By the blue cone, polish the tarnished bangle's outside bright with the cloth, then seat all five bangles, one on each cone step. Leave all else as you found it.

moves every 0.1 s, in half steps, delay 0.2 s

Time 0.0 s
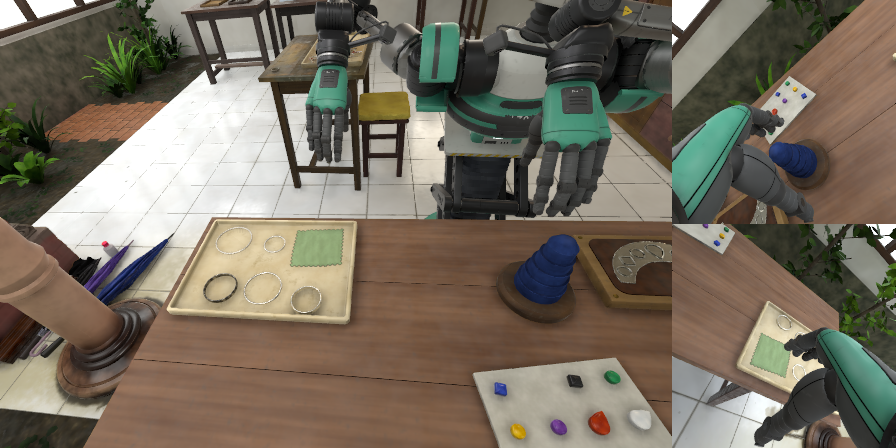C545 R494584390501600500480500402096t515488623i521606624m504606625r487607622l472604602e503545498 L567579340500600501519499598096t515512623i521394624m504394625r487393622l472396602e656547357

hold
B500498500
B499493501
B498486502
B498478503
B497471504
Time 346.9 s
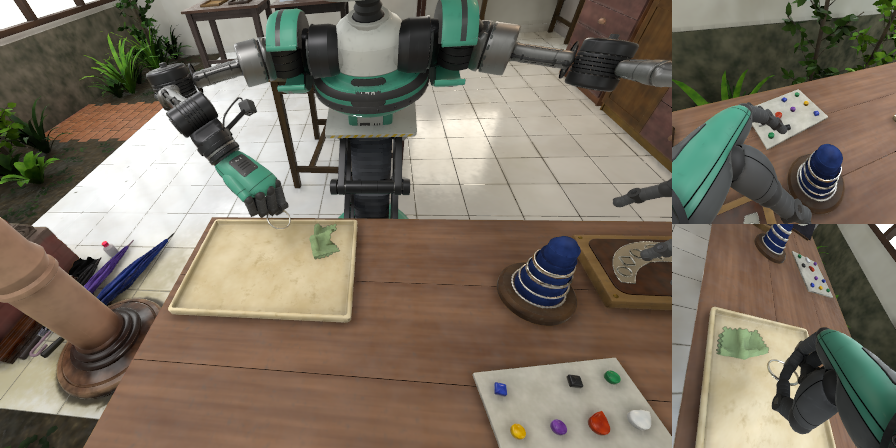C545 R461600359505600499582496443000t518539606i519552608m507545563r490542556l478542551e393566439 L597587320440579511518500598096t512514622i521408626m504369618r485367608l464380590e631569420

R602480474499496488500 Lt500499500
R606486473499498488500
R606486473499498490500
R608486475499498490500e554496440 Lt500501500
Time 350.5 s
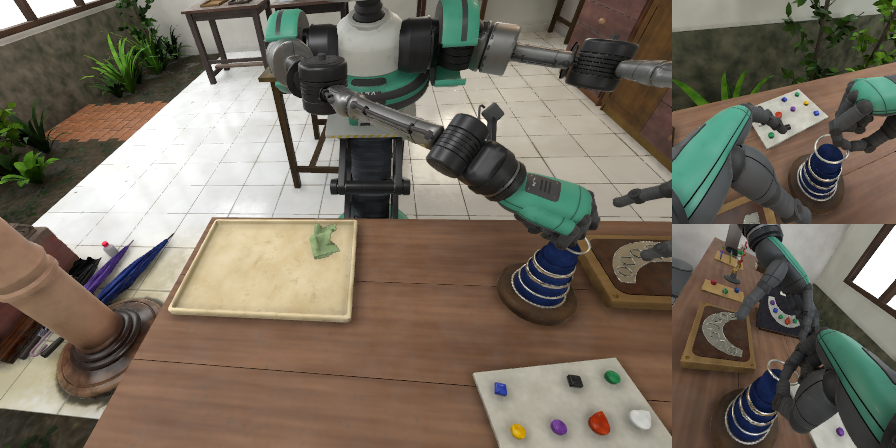C545 R574593325539592502580467449000t518539607i519552608m507545563r490543556l478542551e487560403 L597587320440579511518500598096t512514622i521408626m504369618r485367608l464380590e631569420

R500508502
R500508502i505481484 Lt499499500
R500508502
R498508500
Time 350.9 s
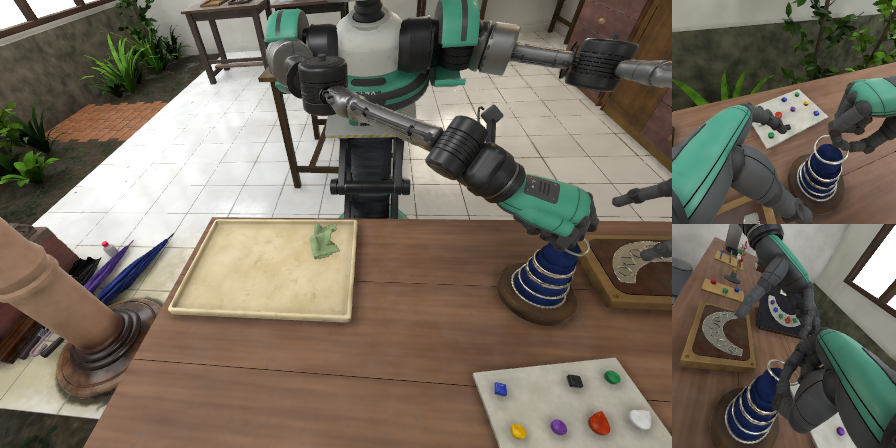C545 R574594326539592502580467449000t518539607i519552608m507545563r490543556l478542551e486560403 L597587320440579511518500598096t512515622i521408626m504369618r485367608l464380590e631569420

R498508500
R500508500
R500508500 Lt500501500
R500506502
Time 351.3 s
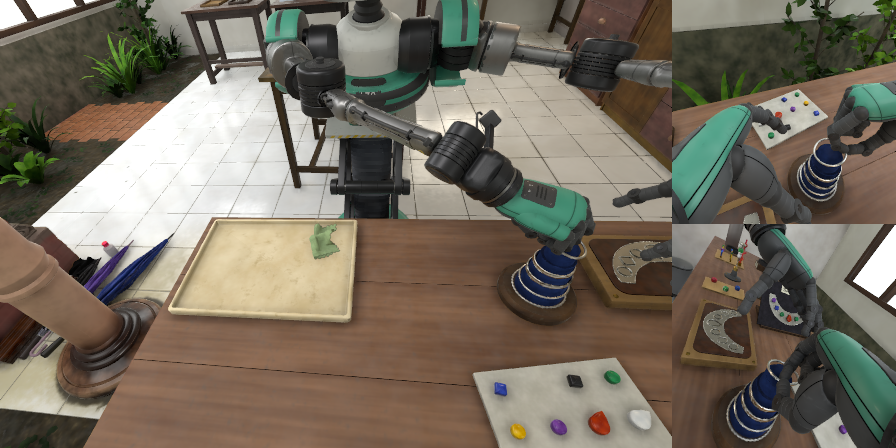C545 R574596326539592502580467449000t518539607i519552608m507545563r490543556l478542551e486561403 L597587320440579511518500598096t512514622i521408626m504369618r485367608l464380590e631569420

R500498500
R500498500 Lt500499500
hold
hold
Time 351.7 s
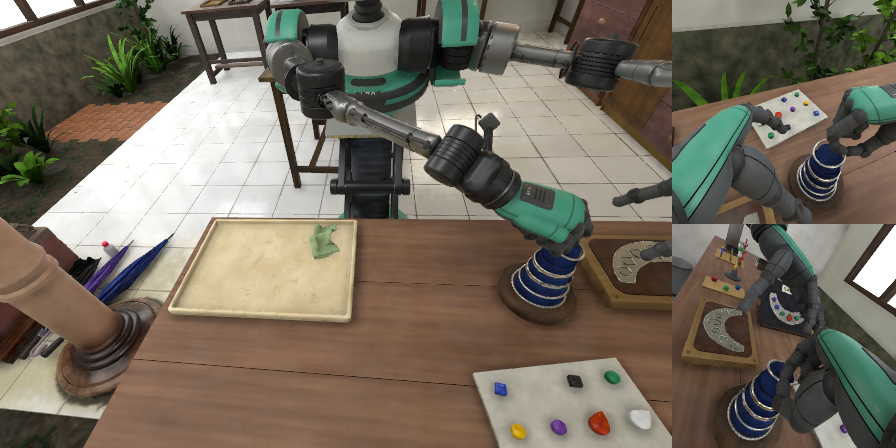C545 R574597326539592501580467449000t518539607i519552608m507545563r490543556l478542551e486562403 L597587320440579511518500598096t512514622i521408626m504369618r485367608l464380590e631569420

hold
Lt500501500
hold
R498500502
R496498504 Lt500499500
R496498502 Lt500499500
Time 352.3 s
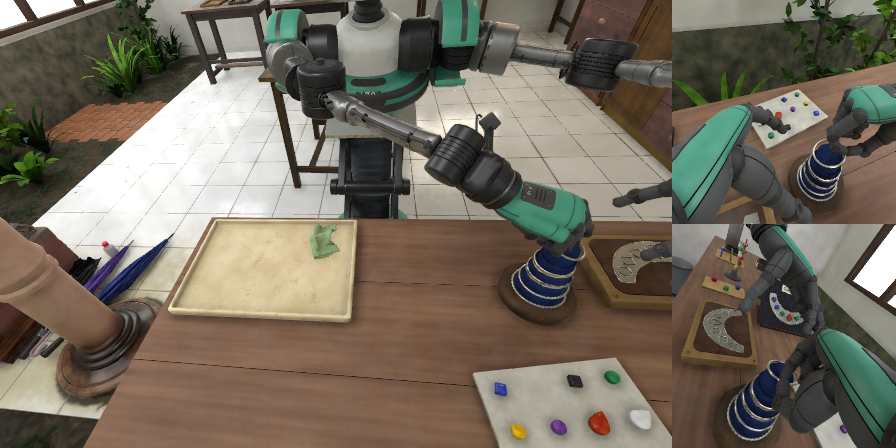C545 R574597326539592502580467449000t518539607i519552608m507545563r490543556l478542551e485562403 L597587320440579511518500598096t512514622i521408626m504369618r485367608l464380590e631569420

hold
Lt500501500
hold
Rt501514492i504484487
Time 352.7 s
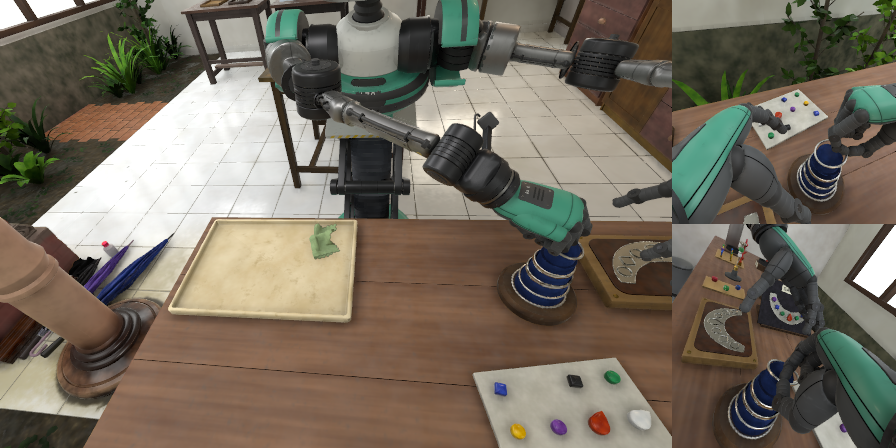C545 R573597326539592502580467449000t518539607i519552608m507545563r490543556l478542551e484561402 L597587320440579511518500598096t512514622i521408626m504369618r485367608l464380590e631569420

R498498500t500506497i501493495 Lt500499500
R498496502t500499500i500501500
hold
R496496502t500498500i500502500
R492498505t500497500i500503500 Lt500501500
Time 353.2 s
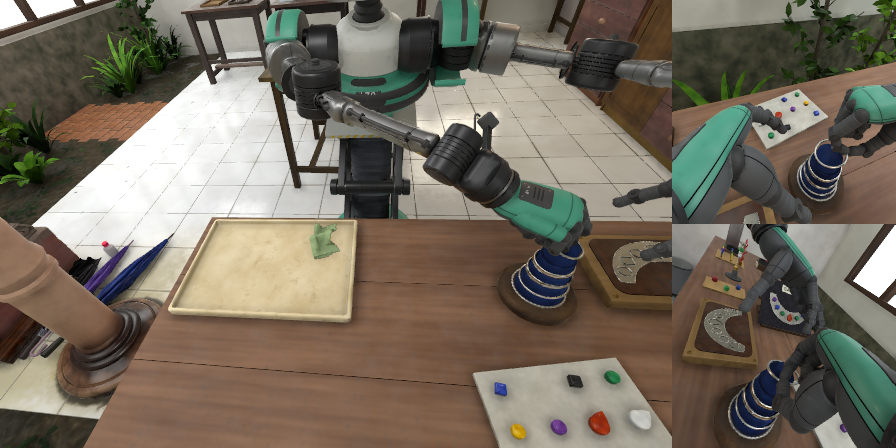C545 R573596326539592502580467449000t518539607i519552608m507545563r490543556l478542551e483561402 L597587320440579511518500598096t512514622i521408626m504369618r485367608l464380590e631569420

R487498507t500494500i499507500m500499502r500499502l500499501
R483498512t500490500i499511499m500499505r500499504l500499503
R479496514t499486500i498515499m500500506l501498506 Lt500499500
R466494524t498487501i498515500m500500506r500499506 Lt500499500
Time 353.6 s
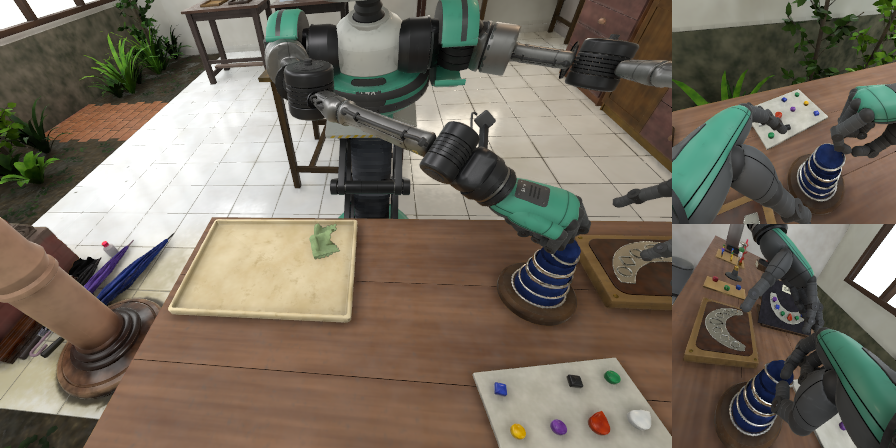C545 R571596327539592501580467449002t518534607i518558608m507545564r490542557l478541551e476560400 L597587320440579511518500598096t512514622i521408626m504369618r485367608l464380590e631569420

R451490535t499491501m500500505e404486490
R433482549t499497500m500499504r500499505l500500502e385478496 Lt500501500
R419478558t500499499m500499503r500500502l500500502e378466508
R412476563r500500502e379460520
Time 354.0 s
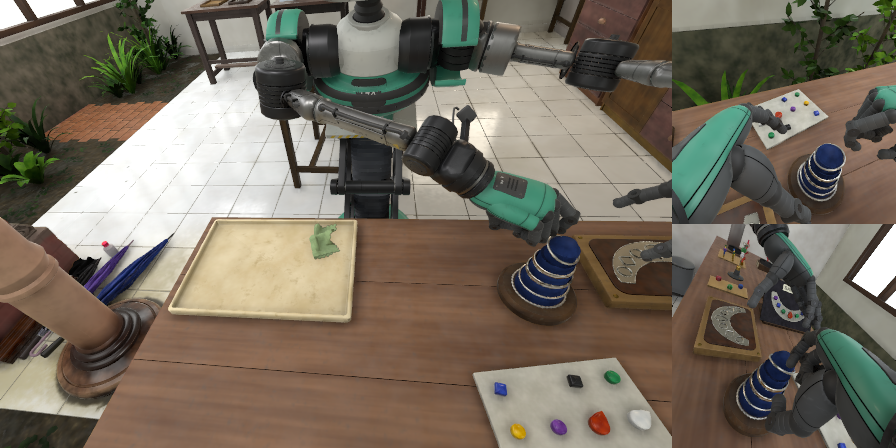C545 R561594334539592501580467449025t517519607i516574608m507544573r490540564l479539557e458557398 L597587320439579511518500598096t512514622i521408626m504369618r485367608l464380590e631569420

R414478563l500500502e392464527 Lt500499500
R431484553 Lt500499500
R450488537
R472492521
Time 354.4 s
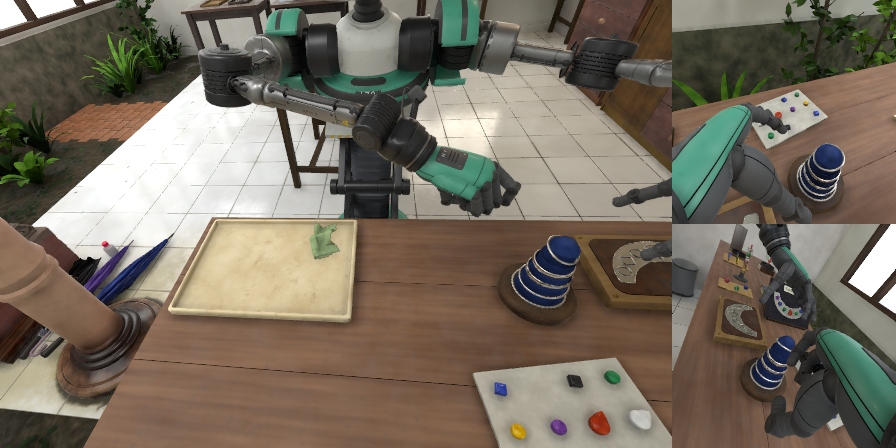C545 R546590346539592501579467449025t517519606i516575608m507543574r490540566l478539559e435549403 L597587321440579511518500598096t512514622i521408626m504369618r485367608l464380590e631569420

Lt500501500
R500498502500500500500
R502500500 Lt501500500
Lt500499500
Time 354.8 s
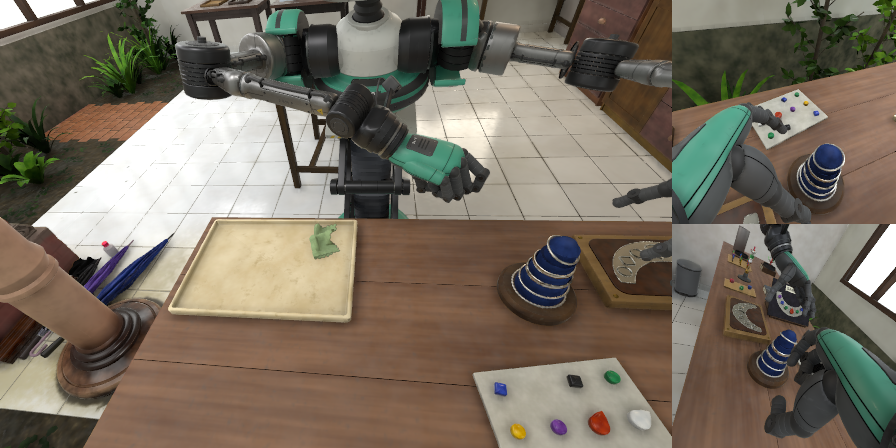C545 R540589349539592501580467449025t517519606i516575608m507543574r490540566l478539560e431548405 L597587320440579511518500598096t512514622i521408626m504369618r485367608l464380590e631569420

hold
L492500497500492500500
L483500494502484502500t500501500
L471502491502474502500
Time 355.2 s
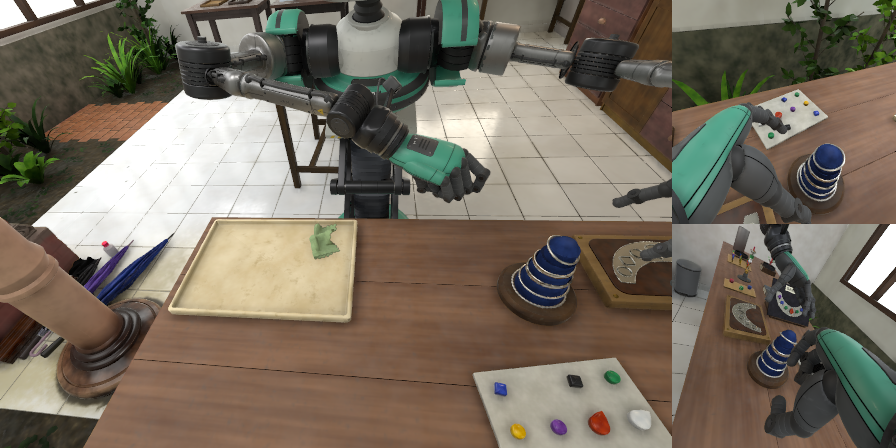C545 R541589349539592501580467449025t517519606i516575608m507543574r490540566l478539560e431548405 L596587320439579510516500599096t512513622i521408626m504369618r485367608l464380590e631569421

L462502486504466502500
L456502484504460502500t500499500
L454500483504460504500t500499500
L456502482504460504500
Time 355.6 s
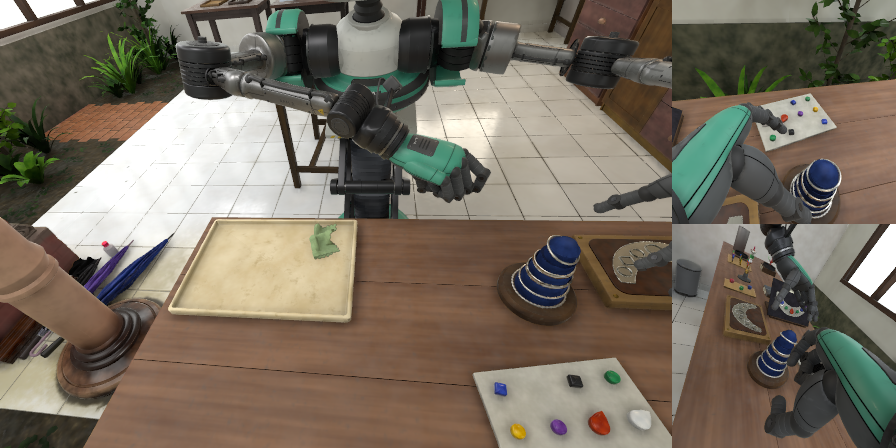C545 R541589349539592501580467449025t517519606i516575608m507543574r490540566l478539560e431548405 L589588317437578498493497600096t512514622i521408626m504369618r485367608l464380590e633568423

L458504484502462502500
L469512487502472502500t500501500
L479520492502482502500
L490524497
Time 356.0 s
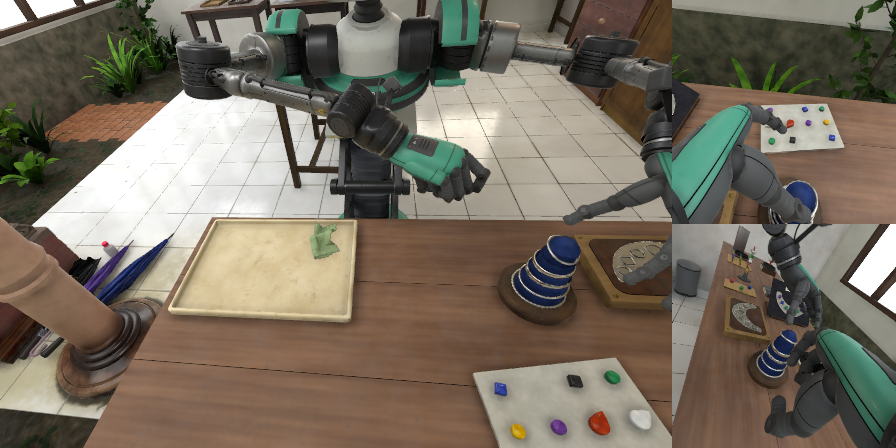C545 R541589349539592501580467449025t517519606i516575608m507543574r490540566l478539560e431548405 L581589313438577484469494595096t512513622i521408626m504369618r485367608l464380590e632568422

L496520500500496500500
L502512502t500499500
hold
L500500500
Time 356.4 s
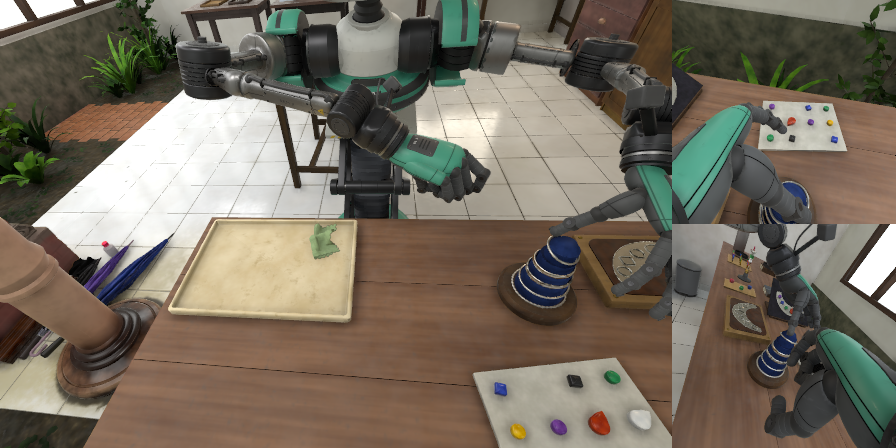C545 R541589349539592501580467449025t517519606i516575608m507543574r490540566l478539560e431548405 L580593312439577482465494593096t512514622i521408626m504369618r485367608l464380590e632569422

hold
Lt500501500
L498500502
L498504502
L498506502
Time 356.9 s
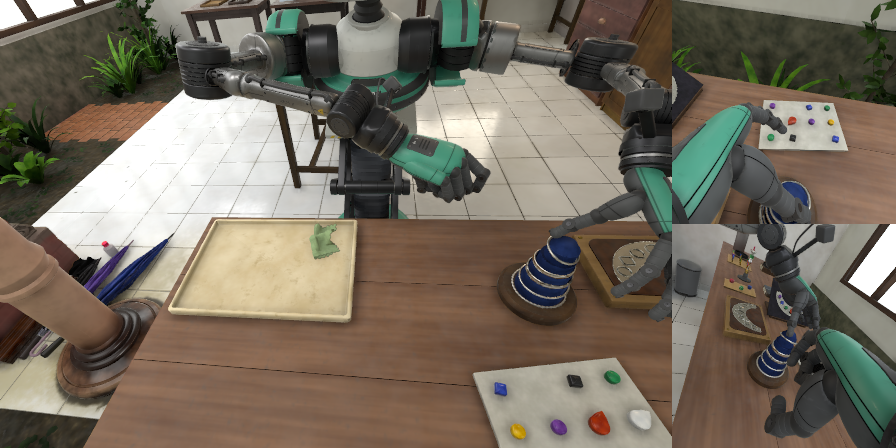C545 R541589349539592501580467449025t517519606i516575608m507543574r490540566l478539560e431548405 L580593312439577482465494593096t512514622i521408626m504369618r485367608l464380590e632569422

L498508502
L498508502
L498506502
L498506504t499501499
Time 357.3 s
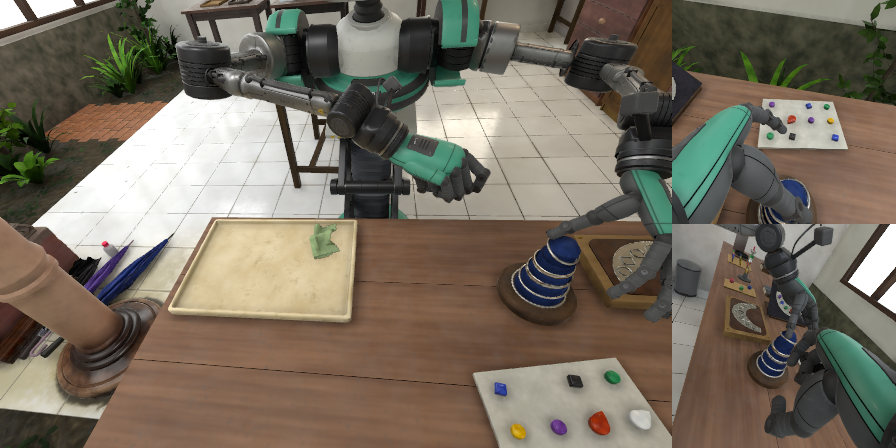C545 R541589349539592501580467449025t517519606i516575608m507543574r490540566l478539560e431548405 L579595313439577482465494593096t512514622i521408626m504369618r485367608l464380590e632570423

L498506504
L498506502
L498504502t501500500
L498506502t500502499
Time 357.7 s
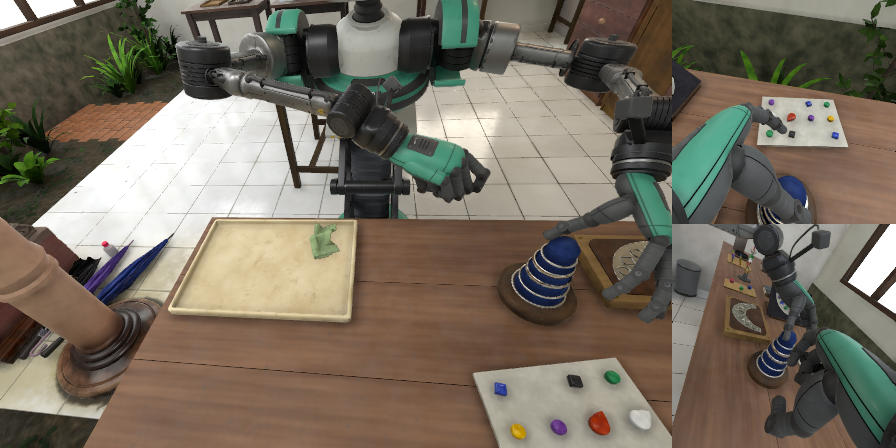C545 R541589349539592501580467449025t517519606i516575608m507543574r490540566l478539560e431548405 L579596313439577482465494593096t511515621i521408626m504369618r485367608l464380590e632570423

L498504502
L498502502
Lt500501500
Lt501500500
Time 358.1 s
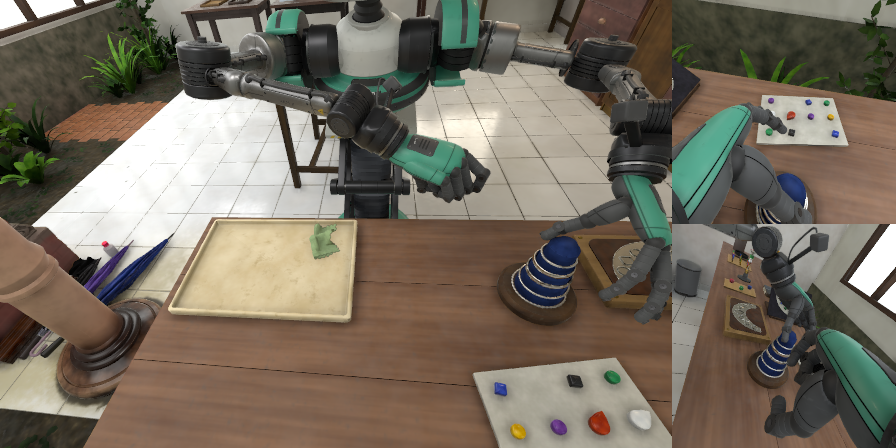C545 R541589349539592501580467449025t517519606i516575608m507543574r490540566l478539560e431548405 L579597314439577482465494593096t512517620i521408626m504369618r485367608l464380590e633570423

Lt501499501
Lt500498501
L500492502t500498501
L500484504t500497501
L507472507
L515464513
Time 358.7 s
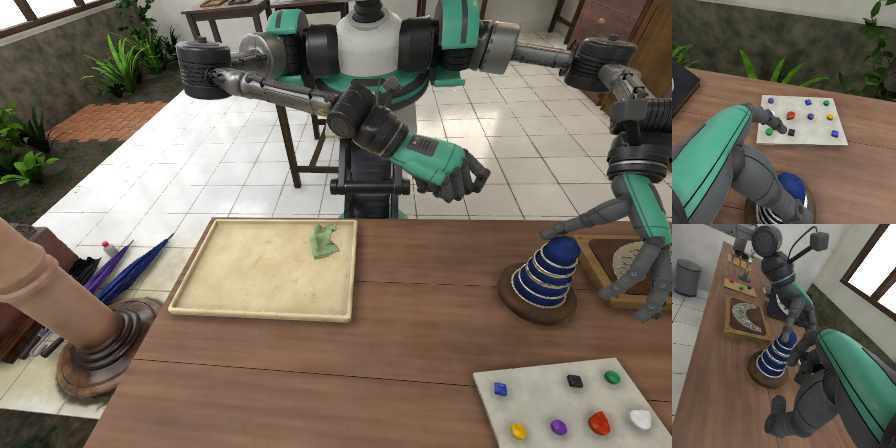C545 R541589349539592501580467449025t517519606i516575608m507543574r490540566l478539560e431548405 L579595314439577482465494593096t512514622i521408626m504369618r485367608l464380590e633570424

L540460522
L561464530
L578468534
L578472536
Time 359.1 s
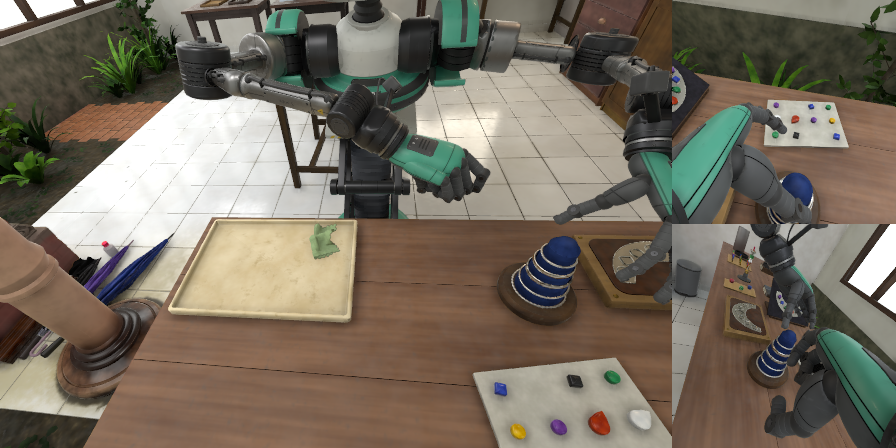C545 R541589349539592501580467449025t517519606i516575608m507543574r490540566l478539560e431548405 L586589318439577482464494593096t512514622i521408626m504369618r485367608l464380590e636567429

L565478530
L544484520
L521492510
hold
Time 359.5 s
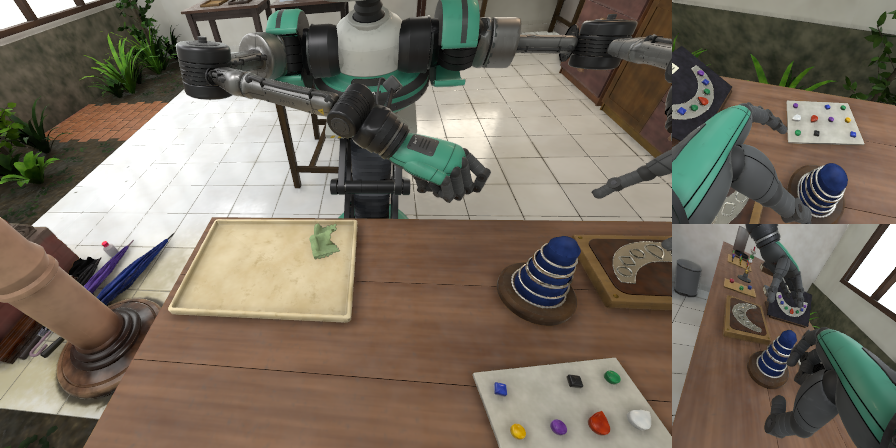C545 R541589349539592501580467449025t517519606i516575608m507543574r490540566l478539560e431548405 L600584324439577482465494593096t512513622i521408626m504369618r485367608l464380590e639563437

L502500500
hold
hold
hold
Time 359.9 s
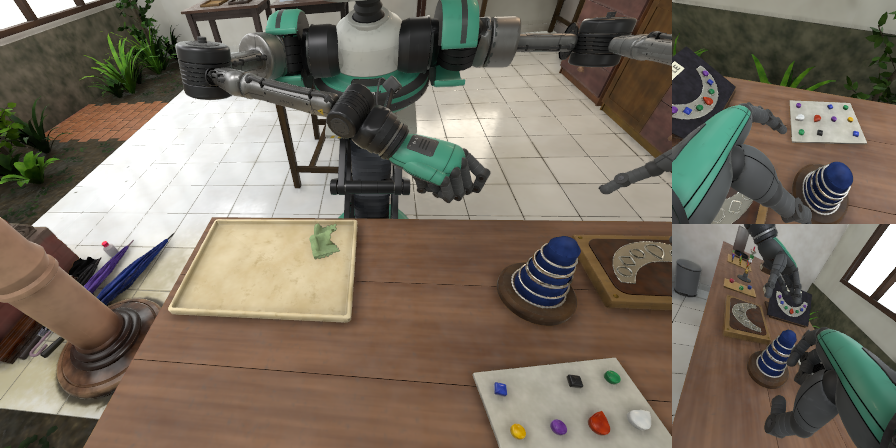C545 R541589349539592501580467449025t517519606i516575608m507543574r490540566l478539560e431548405 L601584324439577482465494593096t512513622i521408626m504369618r485367608l464380590e639563438

hold
hold
hold
hold
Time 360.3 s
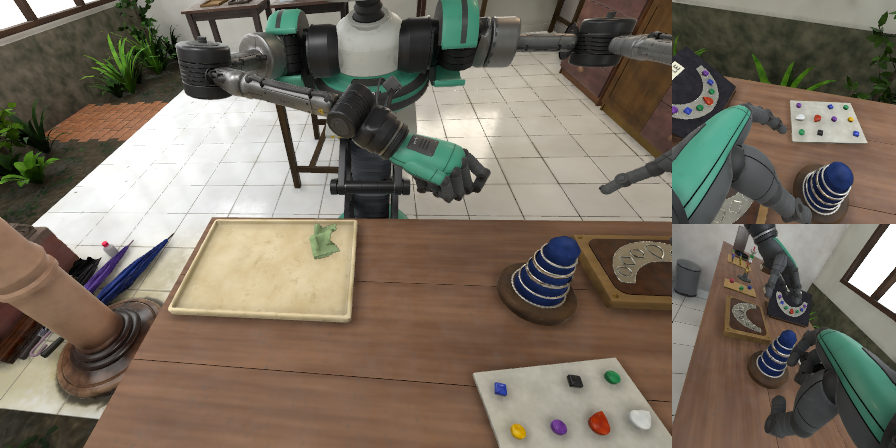C545 R541589349539592501580467449025t517519606i516575608m507543574r490540566l478539560e431548405 L601584324439577482465494593096t512513622i521408626m504369618r485367608l464380590e639563438

hold
hold
hold
hold
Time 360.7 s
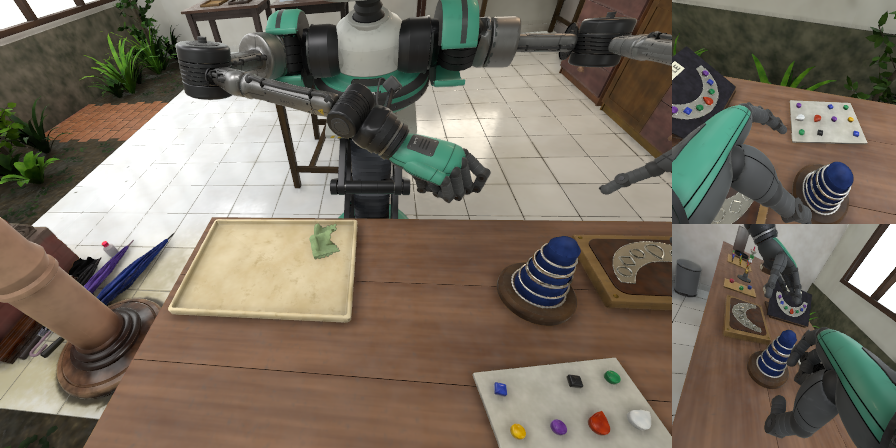C545 R541589349539592501580467449025t517519606i516575608m507543574r490540566l478539560e431548405 L601584324439577482465494593096t512513622i521408626m504369618r485367608l464380590e639563438

done
